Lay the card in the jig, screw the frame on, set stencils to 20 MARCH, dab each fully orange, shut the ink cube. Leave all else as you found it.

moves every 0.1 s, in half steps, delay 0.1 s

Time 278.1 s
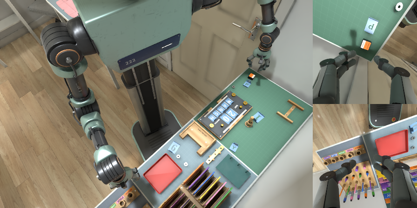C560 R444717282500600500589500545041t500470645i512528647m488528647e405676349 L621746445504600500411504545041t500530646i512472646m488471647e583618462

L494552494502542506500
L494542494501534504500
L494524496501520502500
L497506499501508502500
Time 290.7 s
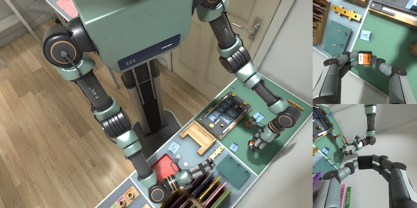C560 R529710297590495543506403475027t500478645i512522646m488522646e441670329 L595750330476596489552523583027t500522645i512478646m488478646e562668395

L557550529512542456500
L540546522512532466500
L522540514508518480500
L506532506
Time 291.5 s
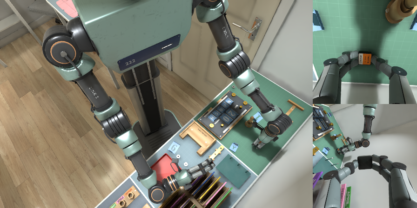C560 R529710297590495543506403475027t500478645i512522646m488522646e441670329 L606763335500600500574500568027t500522645i512478646m488478646e560667389

hold
Lt500479492i500517494m500519493
Lt500493498i500506498m500507498
Lt500501500i500499500m500499500
Lt500502500i500498500m500498500
Lt500502500i500497500m500497500
Lt500503500i500496500m500496500
Lt500505500i500495500m500494500
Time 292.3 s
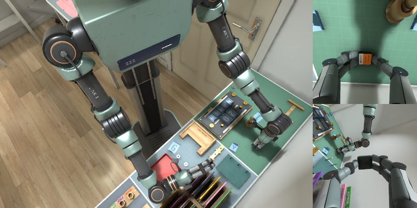C560 R529710297590495543506403475027t500478645i512522646m488522646e441670329 L605763335500600500574500567033t500526645i512475646m488476646e560667388

Lt500505500i500495500m500494500
Lt500505500i500495500
Lm500496500
L499494503t500503501m500497501
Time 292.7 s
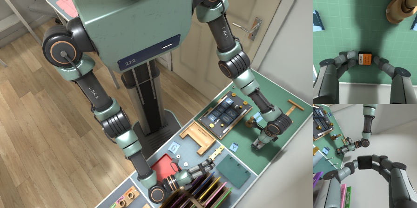C560 R529710297590495543506403475027t500478645i512522646m488522646e441670329 L605763335499600500574500567043t500531645i512470646m488471646e560667388

L499482503t500499500i500501500m500501500
L495466498499496503500t500491498i500506499m500507499
L468448486491474522500t500484496i500512498m500512498
L440436474484452546500t500498500i500502500m500502500
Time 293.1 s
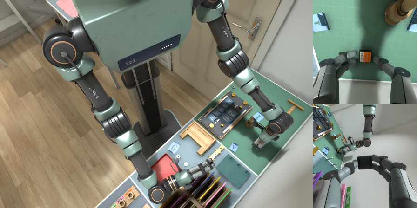C560 R529710297590495543506403475027t500478645i512522646m488522646e441670329 L603757334493600497568507573032t500524644i512475645m488475646e560668393

L427430466485442560500t500506502i500497501m500496501
L424428463490440567500m500494501
L421428462496440573500
Rt500528488i500476491m500476491 L419428463501444576500
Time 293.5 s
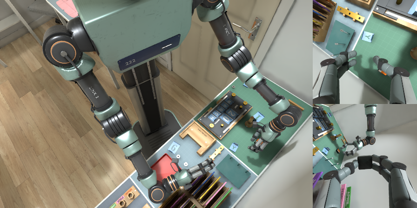C560 R529710297590495543506403475027t500478645i512522646m488522646e441670329 L586742326454586478520535592040t500529646i512473646m488472646e564667396

L418428461508448578500
L419430463513454580500
L418430461516462583500
L419430463521468584500
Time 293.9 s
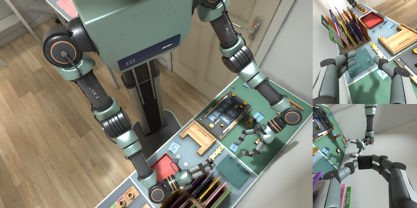C560 R529710297590495543506403475027t500478645i512522646m488522646e441670329 L568726317423551462469522593040t500530646i512472646m488471646e564666394

L418432461523476583500
L417436461525482583500
L419448463521490567500
L422460466515496550500
